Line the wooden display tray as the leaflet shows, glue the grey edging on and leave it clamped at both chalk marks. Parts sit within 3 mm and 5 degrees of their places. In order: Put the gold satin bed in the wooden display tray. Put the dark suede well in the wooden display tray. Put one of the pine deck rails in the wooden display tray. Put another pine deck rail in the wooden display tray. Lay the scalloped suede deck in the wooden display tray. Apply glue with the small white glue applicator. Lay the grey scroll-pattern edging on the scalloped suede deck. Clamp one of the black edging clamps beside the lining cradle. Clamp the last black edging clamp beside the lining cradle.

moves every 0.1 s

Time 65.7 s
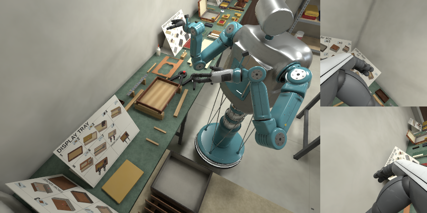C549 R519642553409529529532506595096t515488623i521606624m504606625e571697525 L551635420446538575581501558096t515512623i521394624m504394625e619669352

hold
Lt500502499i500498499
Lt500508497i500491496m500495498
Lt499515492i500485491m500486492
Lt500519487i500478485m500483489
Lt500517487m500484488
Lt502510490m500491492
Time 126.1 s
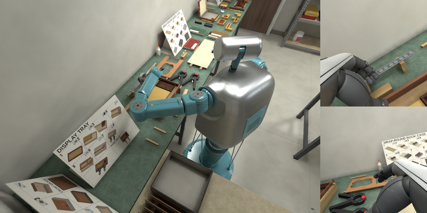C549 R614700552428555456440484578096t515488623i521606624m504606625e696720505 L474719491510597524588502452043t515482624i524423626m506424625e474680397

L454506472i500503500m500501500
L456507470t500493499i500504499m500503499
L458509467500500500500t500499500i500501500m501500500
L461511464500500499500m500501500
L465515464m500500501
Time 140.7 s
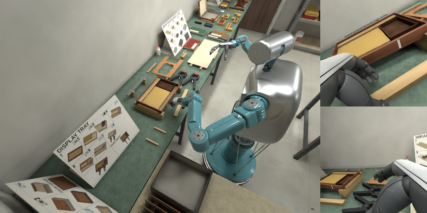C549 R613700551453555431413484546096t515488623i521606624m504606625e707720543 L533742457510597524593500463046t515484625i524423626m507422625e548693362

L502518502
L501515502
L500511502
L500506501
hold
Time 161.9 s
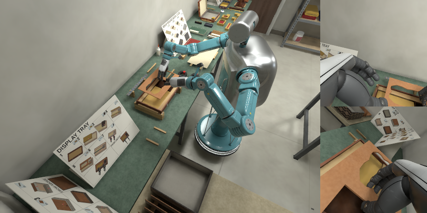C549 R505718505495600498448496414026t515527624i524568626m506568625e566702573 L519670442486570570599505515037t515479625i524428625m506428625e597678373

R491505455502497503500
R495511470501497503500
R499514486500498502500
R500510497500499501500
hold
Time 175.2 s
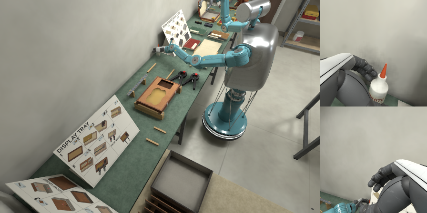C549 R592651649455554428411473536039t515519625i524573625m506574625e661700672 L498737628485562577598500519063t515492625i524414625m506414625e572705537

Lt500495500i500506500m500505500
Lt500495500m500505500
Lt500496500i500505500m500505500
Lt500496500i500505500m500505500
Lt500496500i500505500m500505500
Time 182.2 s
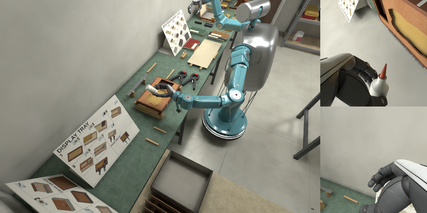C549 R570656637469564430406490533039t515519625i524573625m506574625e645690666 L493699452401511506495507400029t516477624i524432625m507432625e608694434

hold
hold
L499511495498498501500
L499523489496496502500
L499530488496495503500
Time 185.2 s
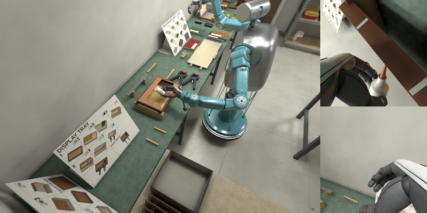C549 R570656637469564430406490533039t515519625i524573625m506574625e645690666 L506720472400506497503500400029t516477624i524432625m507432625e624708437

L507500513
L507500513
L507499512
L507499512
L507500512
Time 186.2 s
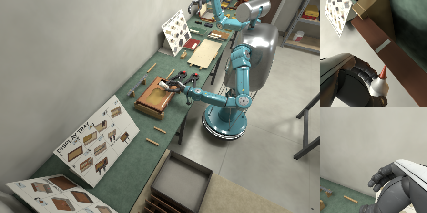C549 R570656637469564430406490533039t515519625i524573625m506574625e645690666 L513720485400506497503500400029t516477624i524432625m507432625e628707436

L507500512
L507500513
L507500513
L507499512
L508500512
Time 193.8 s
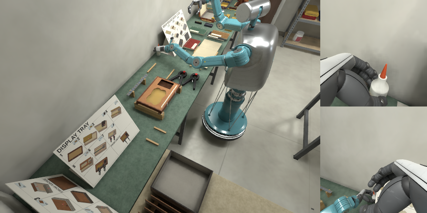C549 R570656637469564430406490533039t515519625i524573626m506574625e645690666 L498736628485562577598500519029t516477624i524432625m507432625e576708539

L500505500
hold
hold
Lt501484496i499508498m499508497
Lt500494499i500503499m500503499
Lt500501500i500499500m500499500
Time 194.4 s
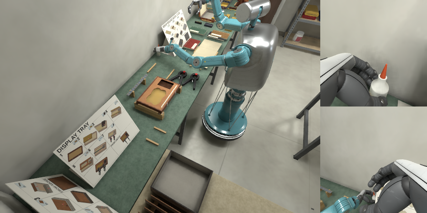C549 R570656637469564430406490533039t515519625i524573626m506574625e645690666 L498737628485562577598500519031t515478624i525432625m507432625e576708540

Lt500501500
Lt500501500i500498500m500498500
Lt500502500i500497500m500498500
Lt500505500i500493500m500493500
Lt500510500i500489500m500488500
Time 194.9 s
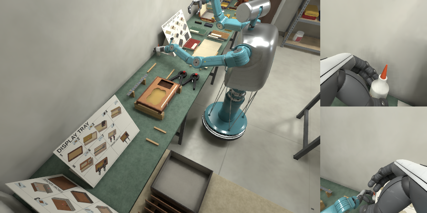C549 R570656637469564430406490533039t515519625i524573625m506574625e645690666 L498737628485562577598500519040t515482624i525426625m507427625e576708540

Lt500510500i499488500m500487500
hold
hold
hold
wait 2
L500499499
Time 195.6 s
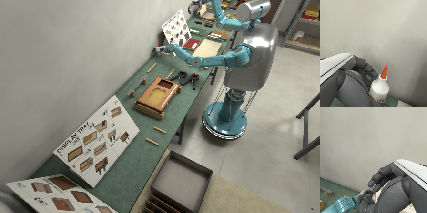C549 R570656637469564430406490533039t515519625i524573625m506574625e645690666 L498737628485562577598500519060t515491624i524416625m507416625e576708540

L501493494
L502487489
L503481485
L503479483
L503480484
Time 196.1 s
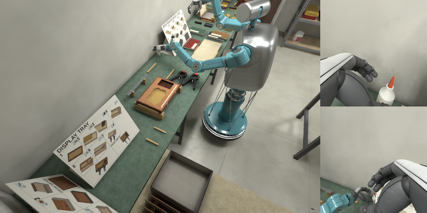C549 R570656637469564430406490533039t515519625i524573625m506574625e645690666 L499729621485562577598500519060t515491624i524416625m507416625e575712533

L502485488
L501492494
hold
L500500500
hold
Ri500501500
Rt500497500i499505501m500496498
Rt500487502i497515502m499483487
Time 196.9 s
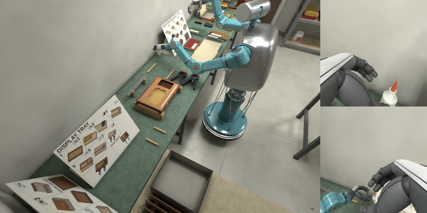C549 R570656637469564430406490533040t515519625i524575626m506573625e645690666 L500726619485562577598500519060t515491624i524416625m507416625e574713530

Rt500476500i495525500m499471467
Rt501473498i495526497m500475458
Rt501480497i494517496m501487464
Rm501497484
Rm501499494
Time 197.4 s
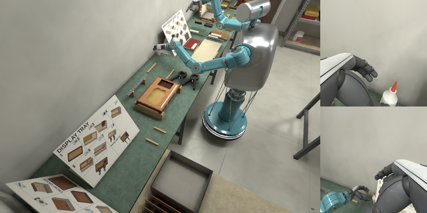C549 R570656637469564430406490533070t515489623i516605624m506543578e645690666 L500726619485562577598500519060t515491624i524416625m507416625e574713530

Rm500500497
hold
L500499499
Rm500500499 L502497495499503500500
L505493489499506500500
L508487479499508500500e492504472
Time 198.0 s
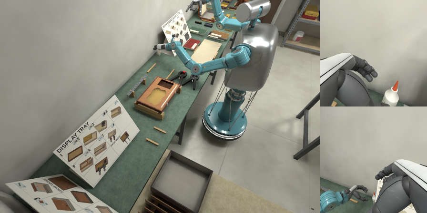C549 R570656637469564430406490533072t515488623i515605624m506543574e645690666 L502723616489563577599500513060t515491624i524416625m507416625e573714527

L512481471499509500500e491504464
L517477465499511500500e491503458
L520474461499513500500
L520473459499514500500
L520474459499515500500
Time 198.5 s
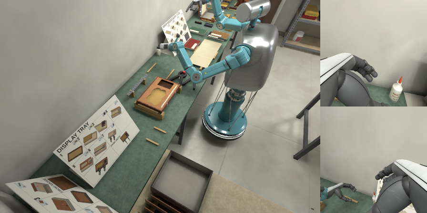C549 R570656637469564430406490533072t515488623i515605624m506543574e645690666 L512711596505565576600501492060t515491624i524416625m507416625e570715505

L520474459499515499500
L520473459499515499500
L519473460499515500500
L519473460499514500500
L519473460499513500500
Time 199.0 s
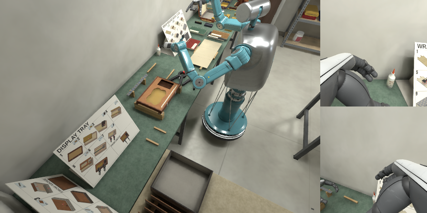C549 R570656637469564430406490533072t515488623i515605624m506543574e645690666 L523697575524566571595501468060t515491624i524416625m507416625e568709484

L518474462499513500500
L514479470499511500500
L509486481499509500500
L504493491499506500500
hold
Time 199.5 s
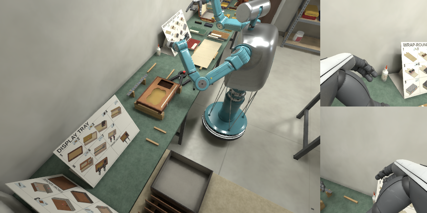C549 R570656637469564430406490533072t515488623i515605624m506543574e645690666 L529689563534567566588501453060t515491624i524416625m507416625e569704475

L500500499
hold
hold
hold
hold
L500501500
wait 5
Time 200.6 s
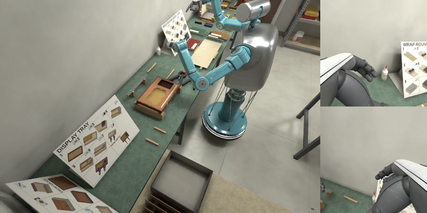C549 R570656637469564430406490533072t515488623i515605624m506543574e645690666 L529689563534567566588501453060t515491624i524416625m507416625e569704475

Re503497503 Le500497497
hold
hold
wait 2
B500502501
B501507504
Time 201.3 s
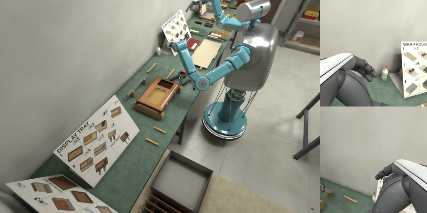C549 R570656637469564430406490533072t515488623i515605624m506543574e646690667 L529689563534567566588501453060t515491624i524416625m507416625e569703473

B502515509
B502525515
B502534521
B503542526
B504549531
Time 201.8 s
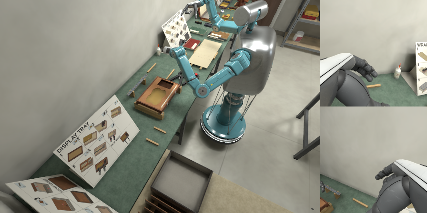C549 R556656617474564428404490527072t515488623i515605624m506543574e630690652 L520689541530567568591501459060t515491624i524416625m507416625e565703454

B504555535
B504560537
B504564539
B504566541
B504567542
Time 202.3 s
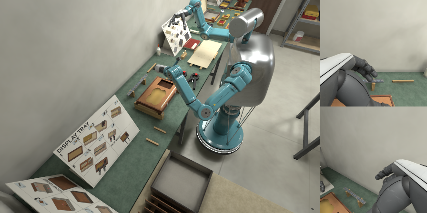C549 R529656569485564425401491512072t515488623i515605624m506543574e598690615 L505689488519567571596501473060t515491624i524416625m507416625e563703409

B504567542
B504565541
B504562539
B504558536
B504552533
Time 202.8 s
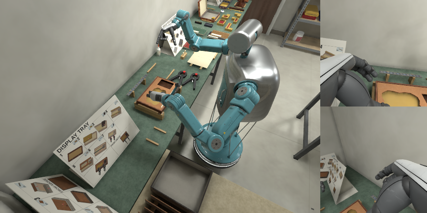C549 R509656515496564423400491497072t515488623i515605624m506543574e570690571 L498689431508567574599501488060t515491624i524416625m507416625e567703362

B503545528
B503538524
B502530519
B502521513
B501511507
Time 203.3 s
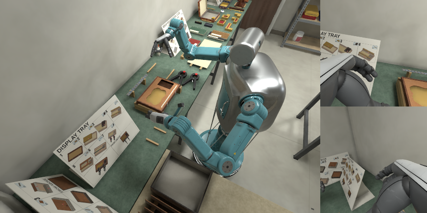C549 R502656484503564423401491489072t515488623i515605624m506543574e558690545 L498689400502567574600501496060t515491624i524416625m507416625e572703337

hold
hold
hold
hold
hold
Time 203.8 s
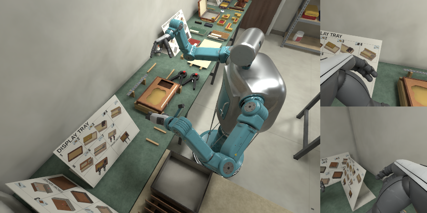C549 R502656483503564423401490488072t515488623i515605624m506543574e557690544 L498689399502567574600501497060t515491624i524416625m507416625e573703336

hold
hold
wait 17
R499501500t500501500i500498501
R497505502503503499500t500506502i500488502
R493510505506505498500t500511501i500482497
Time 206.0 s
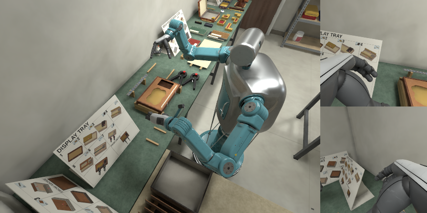C549 R501657484502566425401492491065t515491624i515598625m506543574e557690544 L498689399502567574600501497060t515491624i524416625m507416625e572703336

R486519509508507497500t500514501
R479529513510508497500t500512498i500489489
R475536516511510496500t500509493i501490485
R473539518512511496500t500510487i501489488
R472540518513512496500t500511484i501490493
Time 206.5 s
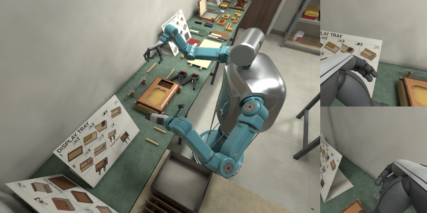C549 R488675492495579440400499507034t516510616i516576608m506543574e558690545 L498689399502567574600501497060t515491624i524416625m507416625e572703336

R472540518514512496500t500511488i500497498
R472540517514512495500t501511493i501496499
R472539516514512495500t499501500m500500499
R472539516514512496500t500501499i500498500m500501500
R471540517514512496500t500500499m500501500
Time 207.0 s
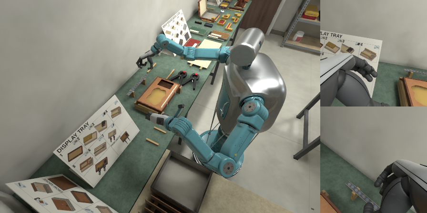C549 R473697502492593463404503528023t516519607i517571607m506544574e556690542 L498689399502567574600501497060t515491624i524416625m507416625e572703336

R471541518514512496500t501503498i500497499m500500499
R471541516513511497500t501501500i500500501m500499500
R473543514512510497500i500499500
R476542512511510497500t500502501i500501501m500500501
R484534507508508498500t500502500
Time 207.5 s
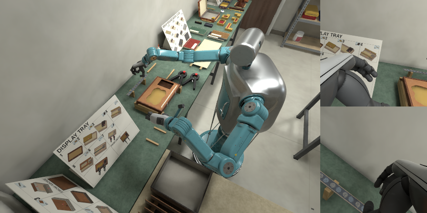C549 R459719511494599486411502546020t517522607i517570608m506543574e552689531 L498689399502567574600501497060t515491624i524416625m507416625e572703336

R492524502505505499500
R498513500503502500500
hold
hold
hold
R499508499
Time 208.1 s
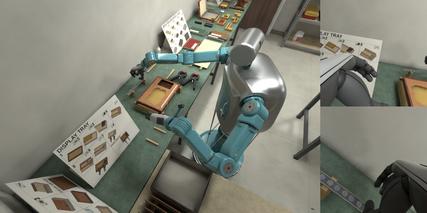C549 R458724511494599490413500549019t517523606i517571608m506544575e551690527 L498689399502567574600501497060t515491624i524416625m507416625e572703336

R499517498
R499522498
R500522498
R500519498
R500518499
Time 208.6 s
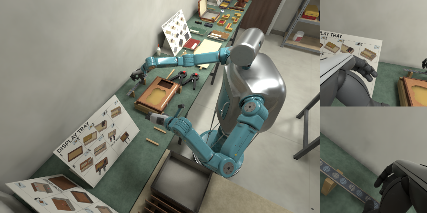C549 R458734510494599490413500549019t517523606i517571608m506544575e552694526 L498689399502567574600501497060t515491624i524416625m507416625e572703336

R499515500
R499511500
R500506499
hold
R500500500
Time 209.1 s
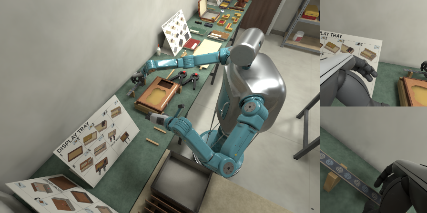C549 R458739510494599490413500549019t517523606i517571608m506544575e552696525 L498689399502567574600501497060t515491624i524416625m507416625e572703336

hold
Rt500502500i500497500
Rt501505500i501495500
hold
Ri501495500
Rt500502500i500495500
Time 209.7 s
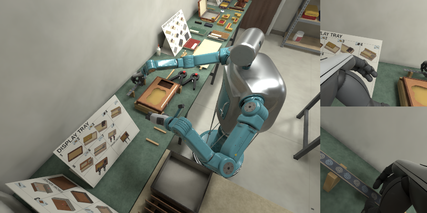C549 R457739510494599490413500549011t518528606i518565608m506544575e552696525 L498689399502567574600501497060t515491624i524416625m507416625e572703336

Rt500502500i500495500
Rt500502500i500495500
Ri500497500
Rt500500499i500498499m500500499
Rt500502498i501497497m500500497
Ri501497498
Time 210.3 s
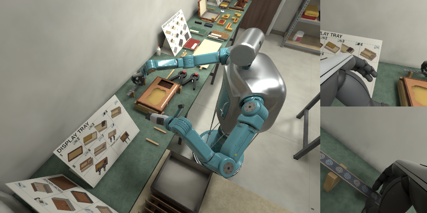C549 R457739510494599490413500549009t517529606i518561608m506544573e552696525 L498689399502567574600501497060t515491624i524416625m507416625e572703336

Rt500504499i501495498m500500497
Rm500500497
Rm500500497
Rm500500497
hold
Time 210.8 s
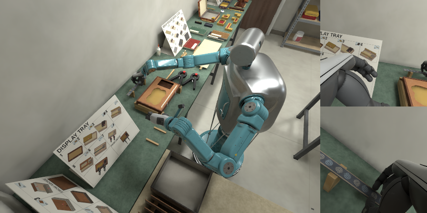C549 R458739510494599489413500549008t517530607i518562608m506544568e552696525 L498689399502567574600501497060t515491624i524416625m507416625e572703336

R500497499m500500497
R501492498
R500485498
R500479499m500501498e498490505
R504474498e499490508
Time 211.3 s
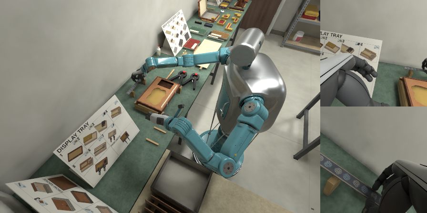C549 R458732509494599490413500549008t517530607i518561608m506544565e552694526 L498689399502567574600501497060t515491624i524416625m507416625e572703336

R507474496499500501500e501494510
R510481493
R511491493
R507497495
hold
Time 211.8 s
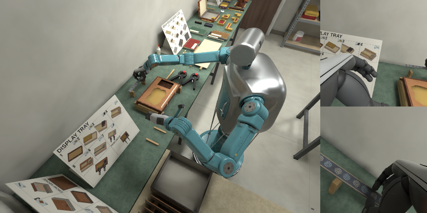C549 R462725507493599489413499549008t517530607i518561608m506545564e553694530 L498689399502567574600501497060t515491624i524416625m507416625e573703336

hold
hold
R500498500 L500498500
R500492500500499501500e503498496 L501492500e501493500
R501484500e505492491 L501485500e503485501
R501477500e505483488 L502478500500500501500e503478502
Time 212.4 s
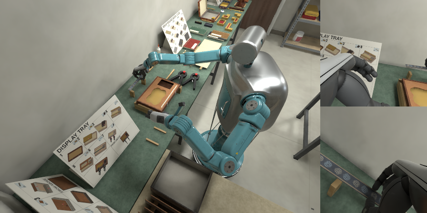C549 R462720507492599488412499548008t517530607i518561608m506545564e554692528 L498684399502567574600501497060t515491624i524416625m507416625e573700336

R501474500e504478487 L501474500e501476503
R500474500500501500500e503477488 L500474500e500475503
R500478500e504478490 L500478500e502477503
R500479500e504477491 L500479500e502478503
R500481500e504477492 L500481500e503479503
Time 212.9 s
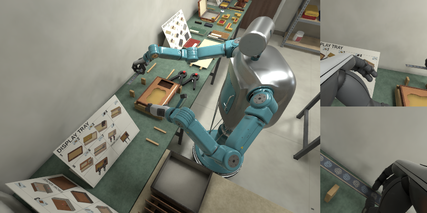C549 R462707507492599488413499549008t517530607i518561608m506545564e556680522 L498671399501567574600502497060t515491624i524416625m507416625e574687338

R500481500e504477492 L500481500e503479503
R500480500e504476492 L500480500e502479503
R500480499e503475492 L500480500e502479503
R499481500e503475492 L499481500e502479503
R499482500e503476492 L499482500e502480503
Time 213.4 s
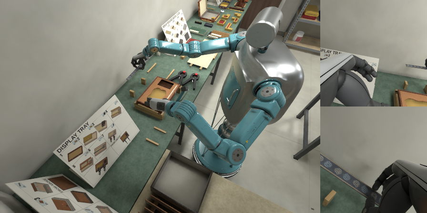C549 R462697507492599488413499549008t517530607i518561608m506545564e557666518 L498661399501567574600502497060t515491624i524416625m507416625e575676339

R499482500e503476491 L499482500e502480503
R500485500t500504497i500496499e503476491 L499485500e503481503
R500490500e503479491 L500489500500500499500e504485503
R500497500e502490494 L500496500
Re500499498
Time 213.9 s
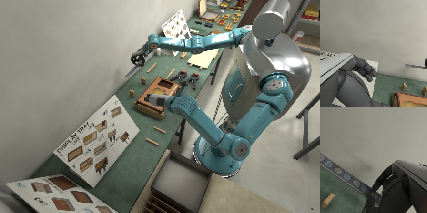C549 R462692507492599488413499549008t517530607i518562609m506545564e559655513 L498656399502567574600501496060t515491624i524416625m507416625e576667341

hold
R499498501500500500500
hold
hold
B504502496
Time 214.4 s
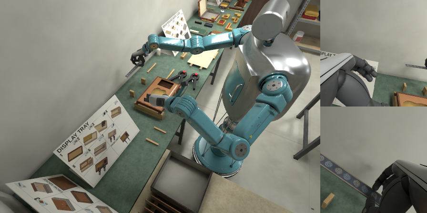C549 R462691507492599488413499549008t517530607i518562609m506545564e559656513 L498656399502567574600501496060t515491624i524416625m507416625e576668341

B508505491
B507505491
hold
hold
hold
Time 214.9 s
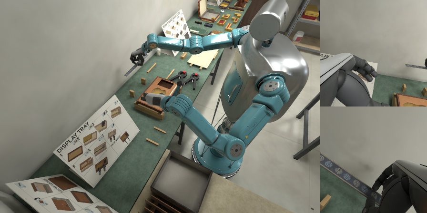C549 R461691509492599488414499550008t517530607i518562609m506545564e558656514 L495656400503567574600501494060t515491624i524416625m507416625e571668341

hold
R499501499
hold
hold
hold
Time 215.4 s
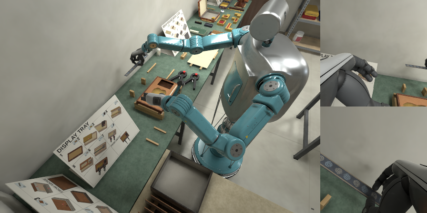C549 R461691509492599489414499550008t517530607i518562609m506545564e558656514 L494656400503567574600501495060t515491624i524416625m507416625e571668341

hold
R502504497
R506509494500500499500
R510515491499499498500
R513520487499499498500
R518527482499499498500
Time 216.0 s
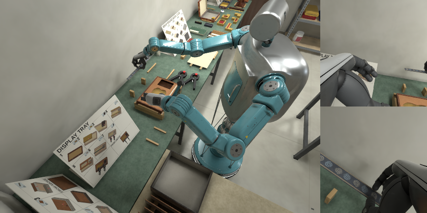C549 R465697505494599488413501550008t517530607i518562609m506545564e560663514 L494656400503567574600501495060t515491624i524416625m507416625e571668341

R523532478500499498500
R527534477501500497500
R531533476502500497500
R535530476502500498500
R538527476502500499500
